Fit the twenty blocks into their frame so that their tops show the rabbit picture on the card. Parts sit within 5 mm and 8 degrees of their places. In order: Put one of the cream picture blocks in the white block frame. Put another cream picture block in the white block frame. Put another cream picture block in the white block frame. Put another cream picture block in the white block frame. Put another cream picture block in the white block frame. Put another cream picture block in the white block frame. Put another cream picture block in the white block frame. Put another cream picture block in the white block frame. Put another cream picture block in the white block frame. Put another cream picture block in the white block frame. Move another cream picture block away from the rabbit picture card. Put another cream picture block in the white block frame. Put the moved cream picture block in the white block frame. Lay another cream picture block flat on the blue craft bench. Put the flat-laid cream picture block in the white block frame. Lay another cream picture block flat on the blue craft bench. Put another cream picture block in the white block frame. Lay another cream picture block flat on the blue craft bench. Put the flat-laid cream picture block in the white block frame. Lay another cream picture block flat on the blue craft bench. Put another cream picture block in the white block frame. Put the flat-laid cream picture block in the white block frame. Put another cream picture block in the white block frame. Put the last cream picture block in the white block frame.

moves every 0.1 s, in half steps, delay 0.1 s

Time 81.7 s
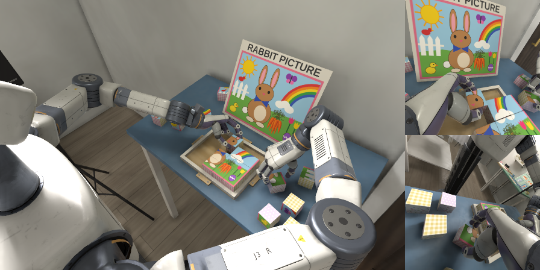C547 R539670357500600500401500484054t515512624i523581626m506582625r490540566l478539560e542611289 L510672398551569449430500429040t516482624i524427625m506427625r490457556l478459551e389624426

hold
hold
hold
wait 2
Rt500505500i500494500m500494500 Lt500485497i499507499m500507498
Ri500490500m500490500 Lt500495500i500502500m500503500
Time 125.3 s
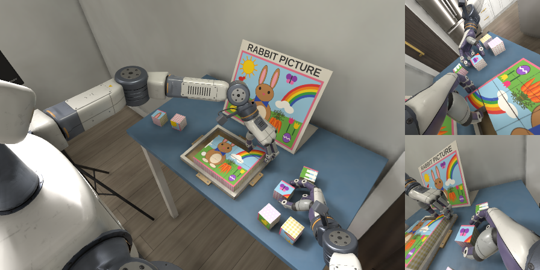C547 R546675346438552559570501571054t515512624i524581625m506581625r490540565l478539558e534622227 L530671383499600499428500570053t515487624i523420625m506419625r490459563l478461558e435612409

R498470501498492496500 L500466500
R499456503494482492500 L495456503502500499500r500501501l500500501
R499450507487468484500l501500500 L481462510506498494500r500501501
R500454509482454475500 L459478524512496489500
R498468513480440466500 L425494542522494482500e406464566
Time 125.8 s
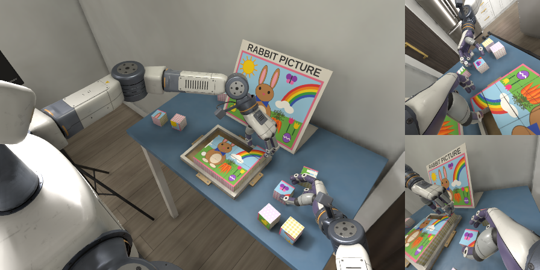C547 R546666346434560546558501581054t515512624i524581625m506581625r490541566l479539559e537617231 L528663384502600502428500569053t515487624i523420625m506419625r490460566l479461560e429606414

R494482514481434460500 L397498557529492473500e369456574
R491490514486430456500 L378500565533490469500e352450567
R490492512492428455500 L370502567535490468500
R490496510498426454500 L367504566536492470500
R490496507502428453500 L371504564538492469500
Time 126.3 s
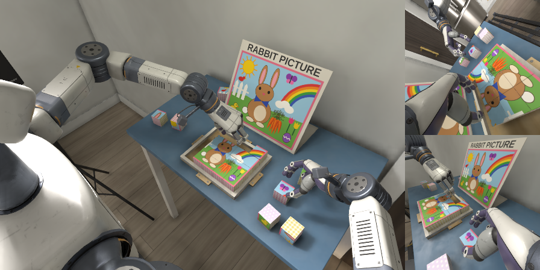C547 R545664347444583506511500599054t515512624i524581625m506581625r490541566l479539559e542616245 L505663398521594526423500563053t515487624i523420625m506419625r490460566l479461560e402597426

R490496507507428453500 L373504563539490470500
R489496506512430455500 L372506566540490470500
R488498504519430458500 L372504570541490471500
R489500501522436464500 L375504571542490473500
R491500500519446472500 L386504563540490477500
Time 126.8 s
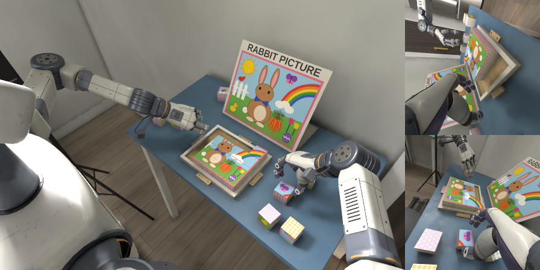C547 R544663348486599492447500585054t515512624i524581625m506581625r490541566l479539559e544616256 L471663417541570559417501556053t515487624i523420625m506419625r490460566l479461560e352608425

R495504498515460481500 L406506552534492480500
R497508499510476490500 L439510535522496486500
R500510500506488494500 L468512521512498493500
R500510500 L490512510
R500508500 L497508504
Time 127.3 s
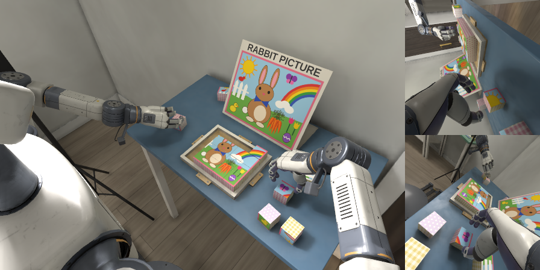C547 R543665349500600500428500569054t515512624i524581625m506581625r490541566l479539559e544617256 L454664427545551573415500552053t515487624i523420625m506419625r490460566l479461560e335611416

R500504500
L500502500502500499500
hold
hold
hold
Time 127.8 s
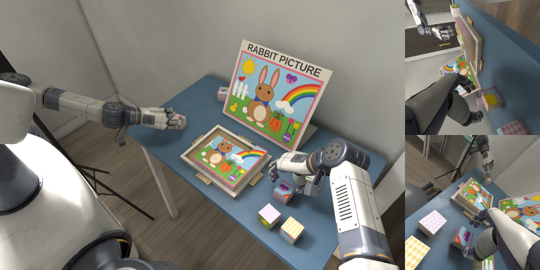C547 R543666349500600500428500569054t515512624i524581625m506581625r490541566l479539559e544617256 L454665427545550574415500552053t515487624i523420625m506419625r490460566l479461560e335611416

R500502500 L501500502
R500504500e502494504 L500502504
R500510500 L501510506500498500500
R502512499 L503518510
R502520499498500501500 L506528511
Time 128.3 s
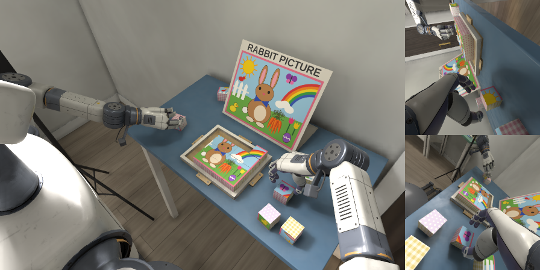C547 R543667349500600500428500569054t515512624i524581625m506581625r490541566l479539559e544617256 L454667429545550574414500552053t515487624i523420625m506419625r490460566l479461560e336612417

R502522499 L506534511
R500522500 L506538511
R500520500 L505534509
R500514500 L504524507
R500508500 L502516504
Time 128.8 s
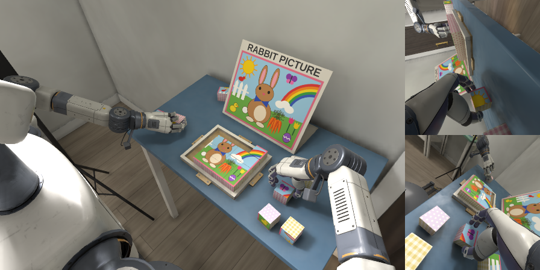C547 R544672348500600499428500569054t515512624i524581625m506581625r490541566l479539559e544619256 L455675431545550574414500552053t515487624i523420625m506419625r490460566l479461560e339616418

R500504500
hold
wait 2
Rt500505500i500495500m500495500 Lt500495500i500505500m500505500
R500498500
Rt500505500i500495500m500495500 L500498500t500495500
